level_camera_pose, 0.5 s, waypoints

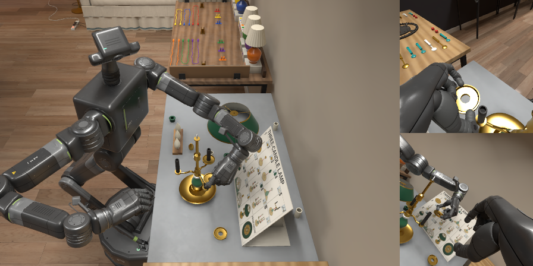R -174 857 581, 52 76 39, 61 -65 46, 28, tips 15 17 124, 15 76 126, 7 44 74, -10 41 66, -21 39 59. L 33 979 777, -49 85 20, 38 1 92, 31, tips 15 -16 108, 16 -78 109, 6 -44 64, -10 -42 56, -22 -41 51. Base. Camera 1197, 0 69 73, 100 0 0
R457714395552576539561435546028t500500500i500500500m500500500r500500500l500500500 L508745444451585520538501592031t500500500i500500500m500500500r500500500l500500500 B500500500

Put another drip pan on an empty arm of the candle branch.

R457714395552576539561435546027m500500499 L507745446451585520538501592016t501494499i501507498
